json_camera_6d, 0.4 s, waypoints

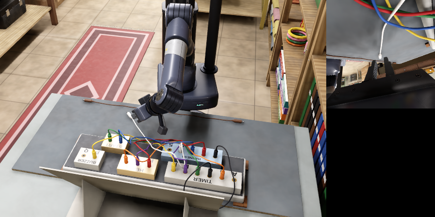R -90 19 1287, -50 21 84, -72 45 -53, 22. Base. Camera 1022, 1 -77 -64
{"arm": {"position": [-0.090, 0.019, 1.287], "rotation": [0.488, 0.870, 0.073, -0.719, 0.448, -0.531], "gripper": 0.022}, "base": [0.000, 0.000, 0.000]}

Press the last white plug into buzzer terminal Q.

{"arm": {"position": [-0.103, 0.017, 1.303], "rotation": [0.488, 0.870, 0.065, -0.721, 0.444, -0.532], "gripper": 0.022}, "base": [0.000, 0.000, -0.001]}
